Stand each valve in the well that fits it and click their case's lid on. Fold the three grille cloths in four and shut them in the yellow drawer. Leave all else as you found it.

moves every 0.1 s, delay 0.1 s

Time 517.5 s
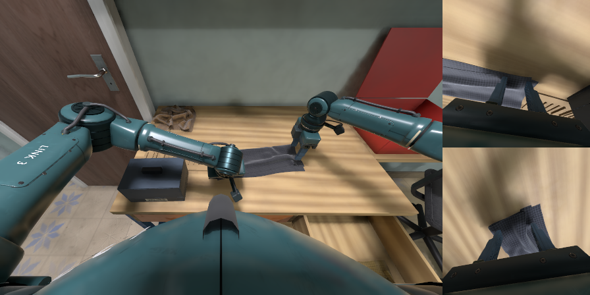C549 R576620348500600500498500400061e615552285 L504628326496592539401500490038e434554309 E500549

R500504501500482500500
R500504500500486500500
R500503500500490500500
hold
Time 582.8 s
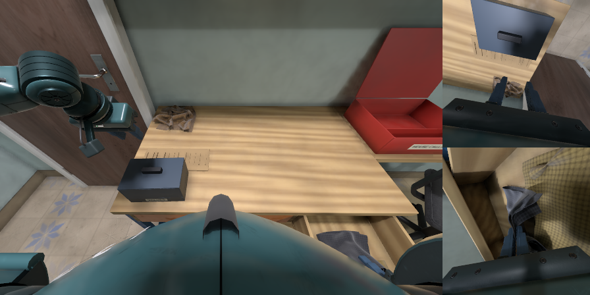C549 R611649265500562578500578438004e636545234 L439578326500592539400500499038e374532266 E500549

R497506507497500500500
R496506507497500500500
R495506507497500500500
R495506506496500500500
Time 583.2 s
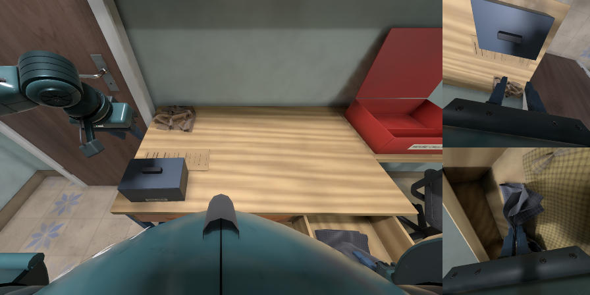C549 R610651268499566575500575434004e636546234 L439578326500592539400500499038e374532266 E500549

R496506506496500500500
R496506506497500500500
R496506506498500500500
R496507505498500500500
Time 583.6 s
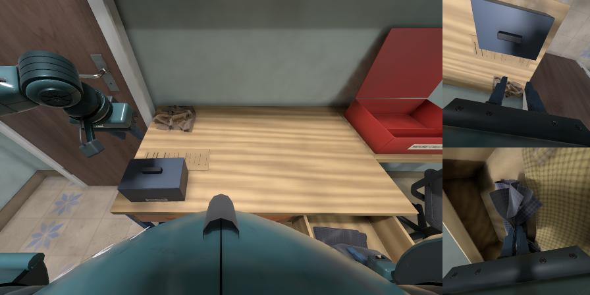C549 R608654270499569572500572431004e636547235 L439578326500592539400500499038e374532266 E500549

R496507504498500500500
R497506503498500500500
R498505502
R499503502
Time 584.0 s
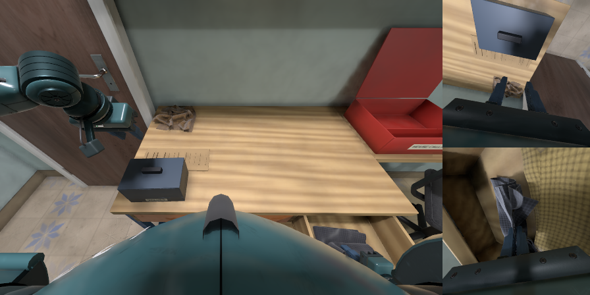C549 R606657272500571571500571429004e635549236 L439578326500592539400500499038e374532266 E500549

R499502501
hold
hold
hold
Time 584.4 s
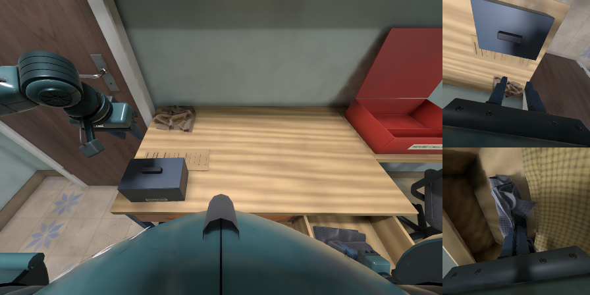C549 R606657273499571571500571429004e635550236 L439578326500592539400500499038e374532266 E500549

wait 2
R500500499
R501500499499500500500
R501499497
R502498496499500500500
R503497493498500500500
R504497492
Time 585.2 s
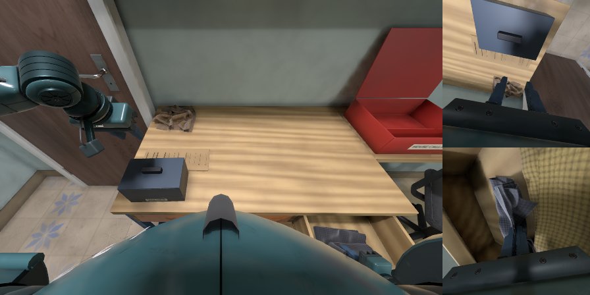C549 R607657271499571570500570429004e636548235 L439578326500592539400500499038e374532266 E500549

R504497491498500500500
R504497491498500500500
R504497490498500500500
R504498490498500500500
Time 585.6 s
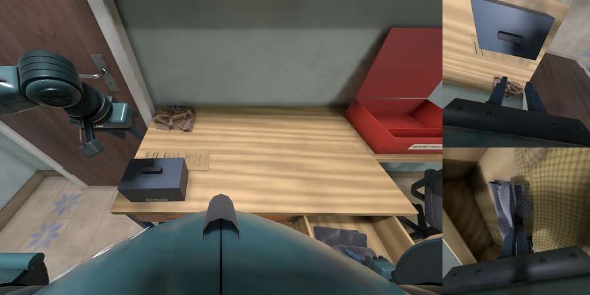C549 R608655267500573568500568427004e636545234 L439578326500592539400500499038e374532266 E500549

R504500491498500500500
R504500491497500500500
R503500492
R502500493498500500500
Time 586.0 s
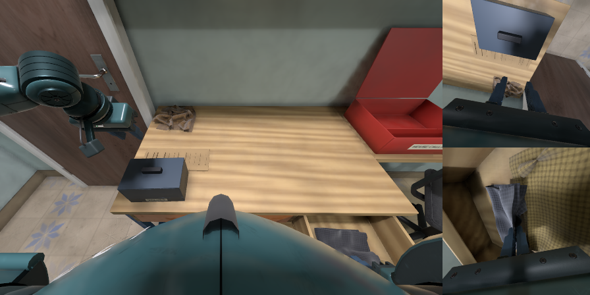C549 R610655263500576565500565424004e636543234 L439578326500592539400500499038e374532266 E500549

R502501496
R501500498
hold
hold
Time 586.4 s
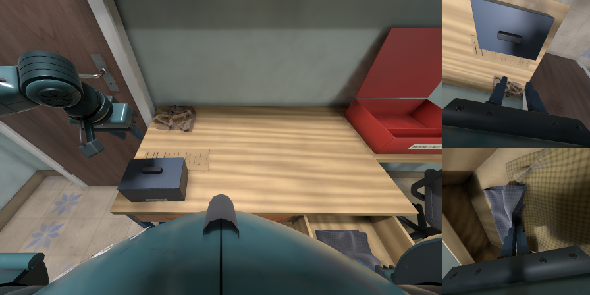C549 R611655262499576565500565424004e636543234 L439578326500592539400500499038e374532266 E500549

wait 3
R500500500500500500510
R500499499500500500511
R500497497499500500500
R500496494498500500500
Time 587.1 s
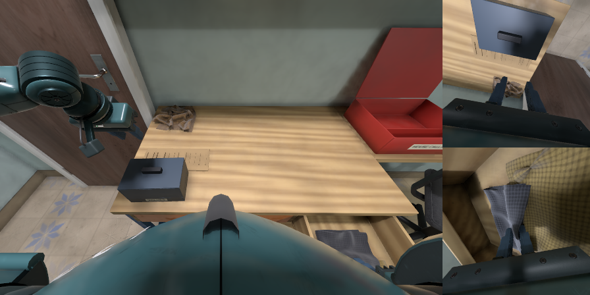C549 R610654261500577564500564423015e636542234 L439578326500592539400500499038e374532266 E500549

R500495491496500500500
R500494489495500500500
R500493488495500500500
R500492489495500500500
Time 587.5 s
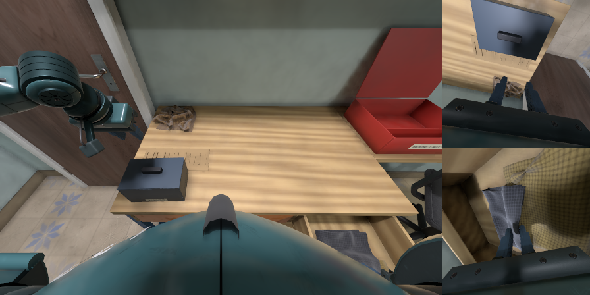C549 R610652257500581559500559419015e636538233 L439578326500592539400500499038e374532266 E500549

R500491490495500500500
R500490492496500500500
R500489494496500500500
R501489496497500500497
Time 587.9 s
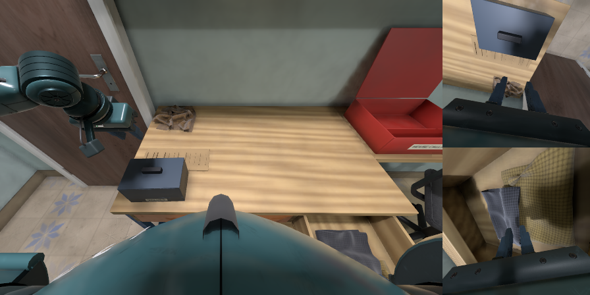C549 R610647253500585553500553415015e636531232 L439578326500592539400500499038e374532266 E500549

R502489500e498486493
R502488504499500500497e497486493
R502488506
R502488506
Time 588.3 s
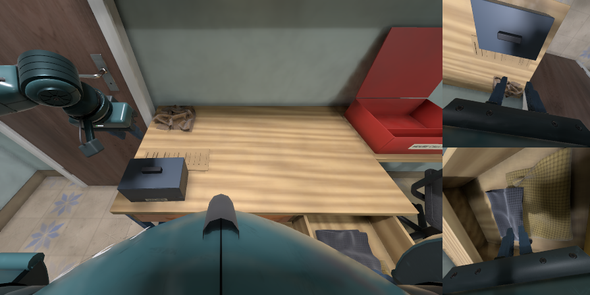C549 R611642254500586552500552414011e635524230 L439578326500592539400500499038e374532266 E500549

R502490507
R502492509
R501496511
R500499513501499500497
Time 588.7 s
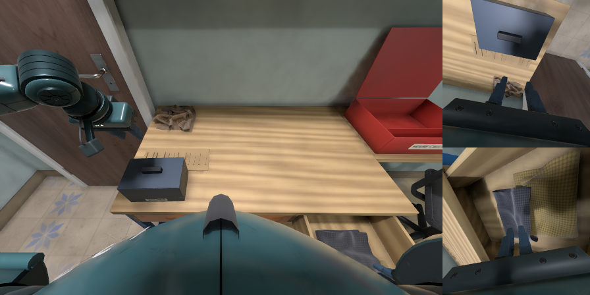C549 R612639258500586552500552414011e634520229 L439578326500592539400500499038e374532266 E500549

R500500514
R500500514500500500500
R499500513
R499500513
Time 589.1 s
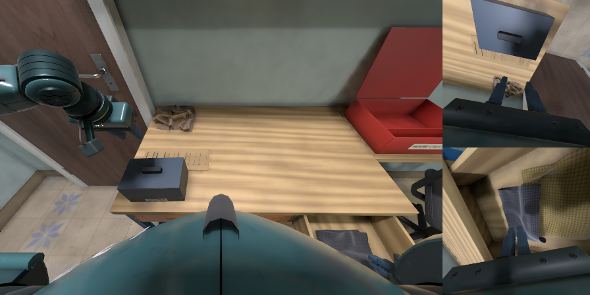C549 R612639264500585552501552415006e634521229 L439578326500592539400500499038e374532266 E500549

R500500510
R501500507
R500500504500500500504
R500500501500500500504
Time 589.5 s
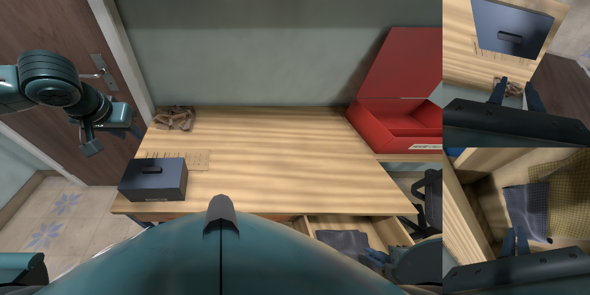C549 R612639267500585552501552415008e635521230 L439578326500592539400500499038e374532266 E500549

hold
R500500500500500500497
R500500500
hold
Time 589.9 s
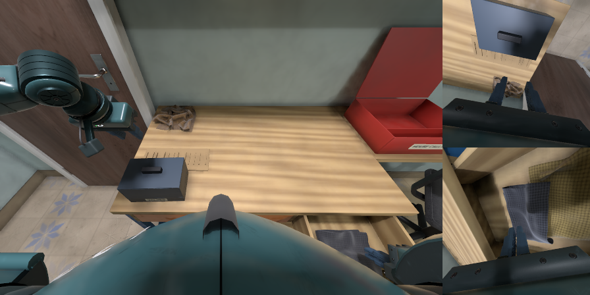C549 R612639267500585552501552415005e635521230 L439578326500592539400500499038e374532266 E500549

hold
R500500500500501501500
R500500501500502501504
R500501501500505503500
R500501502500508505508
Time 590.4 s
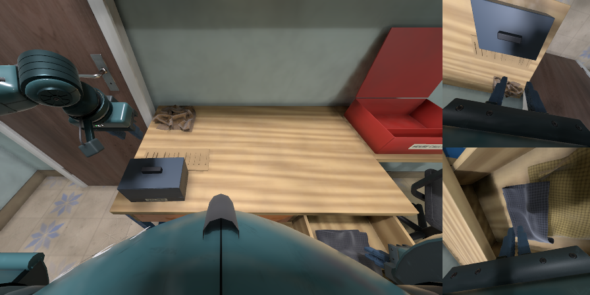C549 R612639267500585552496552415007e635521229 L439578326500592539400500499038e374532266 E500549

R500502503500512507500
R500502504500514509507
R500502504500516510500
R500502505500517510507
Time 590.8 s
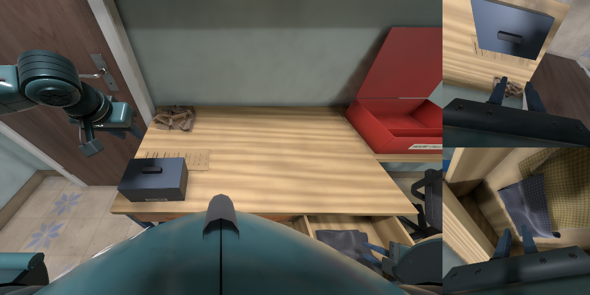C549 R612640269499585552472550418022e635522229 L439578326500592539400500499038e374532266 E500549

R500502505499517510500
R501502504499516510506
R500502504500516510500
R500503504500517510508
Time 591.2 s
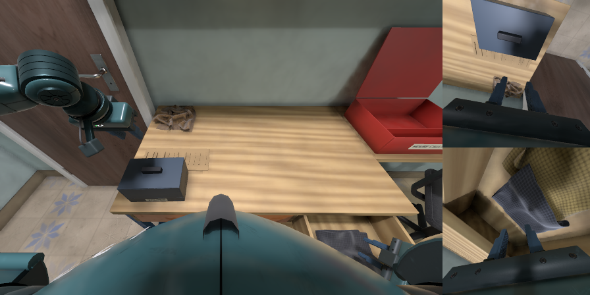C549 R612641271499585552446543428035e635524229 L439578326500592539400500499038e374532266 E500549

R500503505500517510500
R499504505500516510507
R499505505499516510500
R500505505499517510507
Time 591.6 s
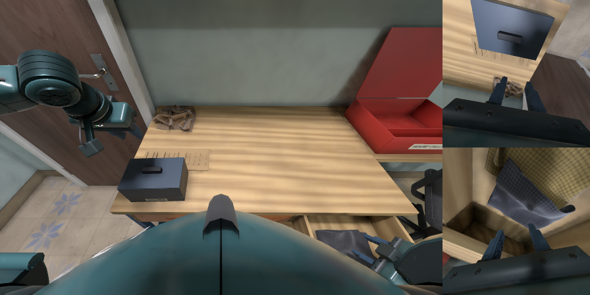C549 R612642273499585552424533445050e635526229 L439578326500592539400500499038e374532266 E500549

R500506505500517510500
R500506505500516510508
R500506505500516510500
R499506505500517510507
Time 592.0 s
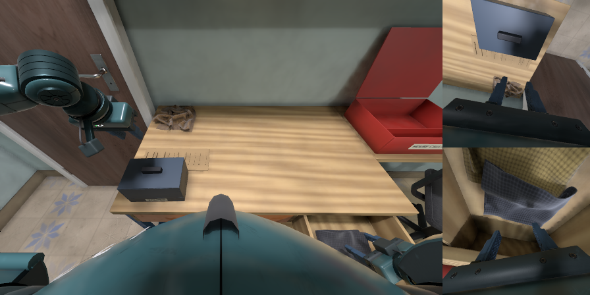C549 R612645275500585552408520466066e636529230 L439578326500592539400500499038e374532266 E500549

R499507505500517510500
R500507505499516510507
R500507505499514509500
R499507504500512508500
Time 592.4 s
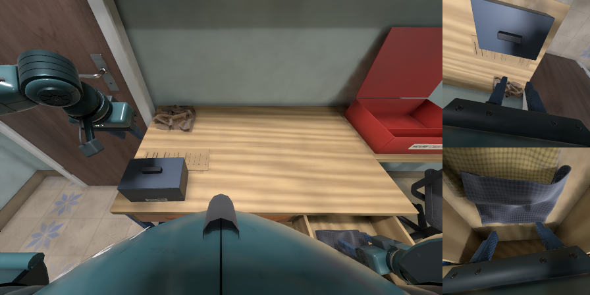C549 R612648277499585552401506489080e636532231 L439578326500592539400500499038e374532266 E500549

R499507502500509505500
R500507501500505503500
R500505501500503502500
R500503500
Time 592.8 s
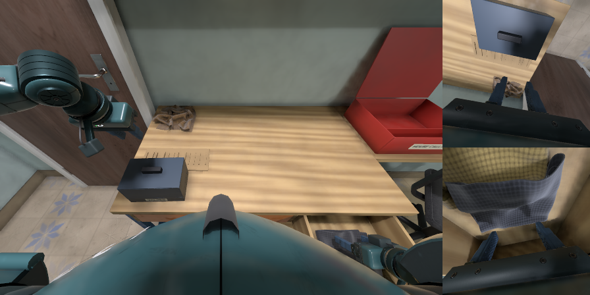C549 R611651278499585552400500499080e636535232 L439578326500592539400500499038e374532266 E500549

R500501500
hold
hold
R500504500
R500508499
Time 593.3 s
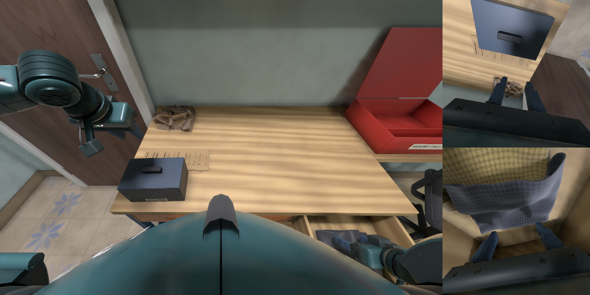C549 R611652278499585552400500499080e636536232 L439578326500592539400500499038e374532266 E500549

R500510499
R500511498
R499511498
R500511499
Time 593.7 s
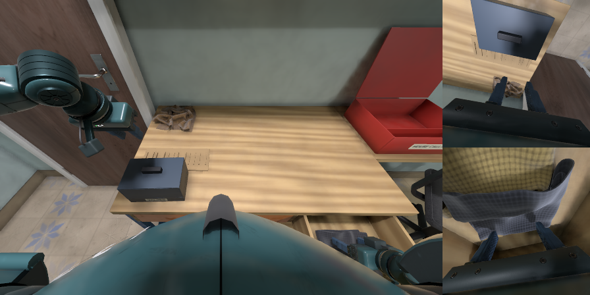C549 R611656277499585552400500499080e636540234 L439578326500592539400500499038e374532266 E500549

R500511500
R501509500
R500505499
hold
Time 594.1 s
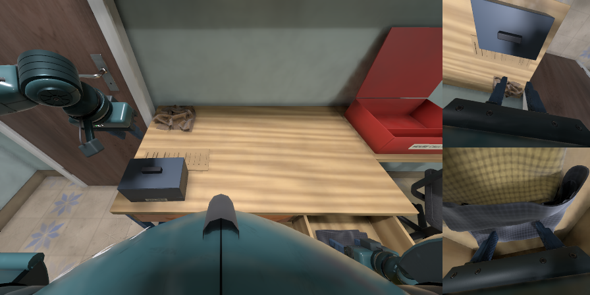C549 R611660277499585552400500499080e636543236 L439578326500592539400500499038e374532266 E500549

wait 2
R500501501
hold
R500500503
R500500506
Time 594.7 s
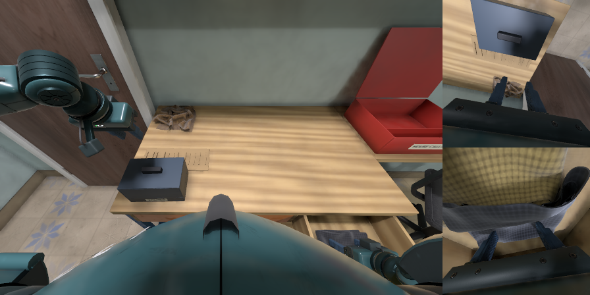C549 R611660277500585552400500499080e636543236 L439578326500592539400500499038e374532266 E500549

R500500508
R500501509
R500501510
R500500511
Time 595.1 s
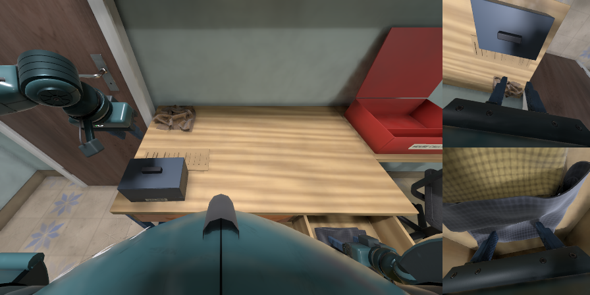C549 R612660281500585552400500500080e636544236 L439578326500592539400500499038e374532266 E500549

R500500511
R500501511
R500501510
R500500510
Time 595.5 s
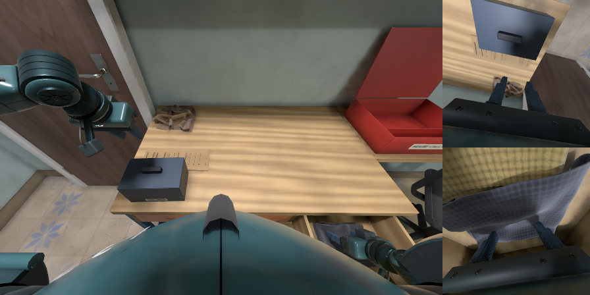C549 R612660285500585552400500500080e636545237 L439578326500592539400500499038e374532266 E500549

R500500510
R500501510
R500501508
R500500506
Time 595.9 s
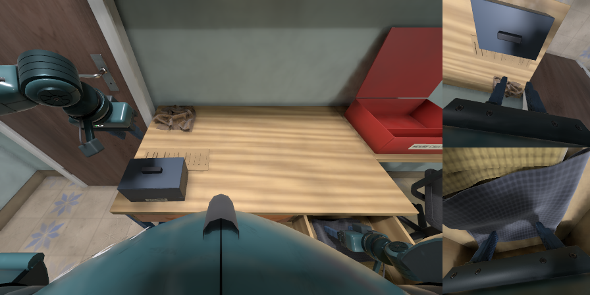C549 R612660289500585552400500500080e636546238 L439578326500592539400500499038e374532266 E500549

R500500504
hold
R500501501
hold
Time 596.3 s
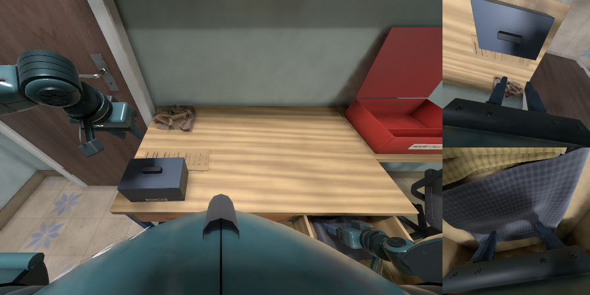C549 R612660290500585552400500500080e636546238 L439578326500592539400500499038e374532266 E500549

hold
R500499500
R500496499
R500491496
R500485493500500500497
R501479490499500500500
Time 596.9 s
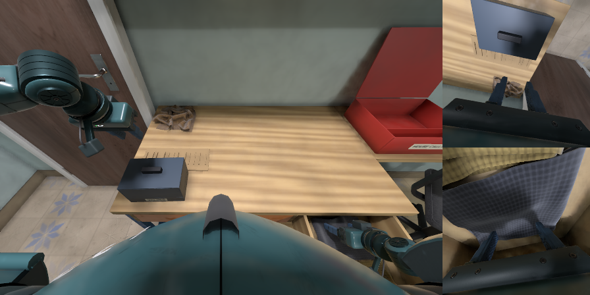C549 R612657289500585552400500500080e636542236 L439578326500592539400500499038e374532266 E500549

R501475488498500500500
R501472486497499500500e499474482
R502472486496499500494
R502475488496500500500
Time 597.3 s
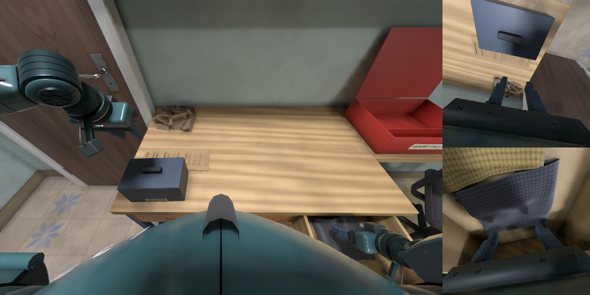C549 R612646284499587549400500499073e636531229 L439578326500592539400500499038e374532266 E500549

R502479489497500500500
R503479490497500500494
R504475492497500500500
R504472493496500500493
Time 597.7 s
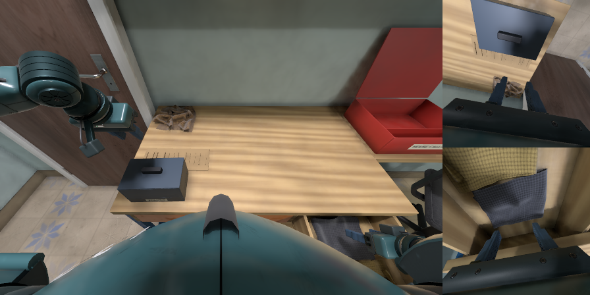C549 R613636279500590544400500499065e634517229 L439578326500592539400500499038e374532266 E500549

R505469496497500500500
R505469499498500501493e484461508
R504471502498500501500
R501474505498500500497
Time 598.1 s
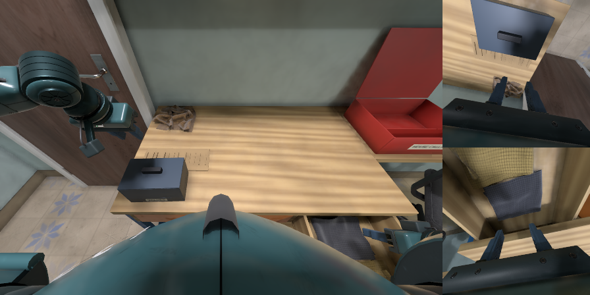C549 R615623278499591541400500499051e627500233 L439578326500592539400500499038e374532266 E500549

R497477512500500500500
R494481518502500500500e488482514
R489484523503500500500e489486520
R487486525503500500496e489488523
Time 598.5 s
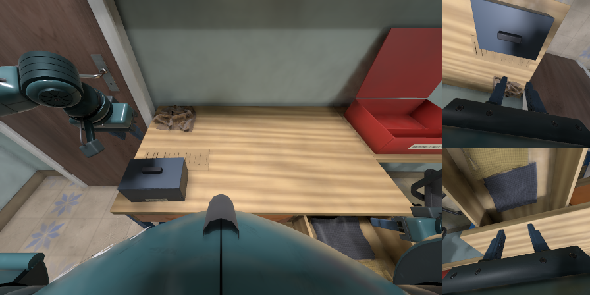C549 R613613284499591541400500499048e621492239 L439578326500592539400500499038e374532266 E500549

R487487527504500500500e488489524
R486487527504500500500e487490524
R486487527504501500500e485490524
R487487527504501500496e484489524
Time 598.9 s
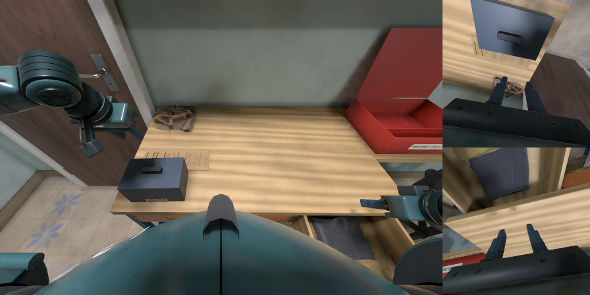C549 R607607296499589546400500499044e615486250 L439578326500592539400500499038e374532266 E500549

R487488527504500500500e482490523
R487489525503499500500e484491519
R489490521503500500500
R492492516
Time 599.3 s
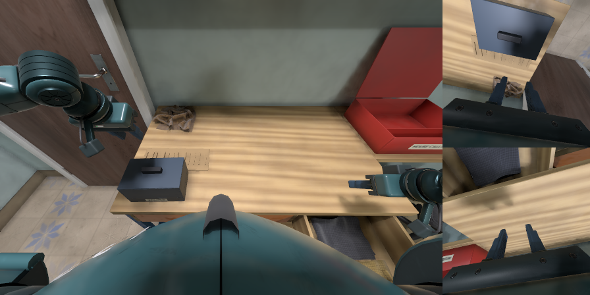C549 R601602307499586550400500499040e608482258 L439578326500592539400500499038e374532266 E500549

R496496510
R498498505501500500500
hold
hold
